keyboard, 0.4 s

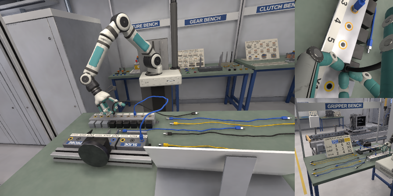R -255 396 718, 51 83 -23, -59 14 -79, 10, tips 0 -13 134, 99 -32 140, 9 12 134, -7 9 130, -100 -33 140. Base. Camera 473, -4 41 91, 99 11 0

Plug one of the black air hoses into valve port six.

> f3 w1 x10 thumb 0 -3 2 middle 1 2 2 ring -1 2 3
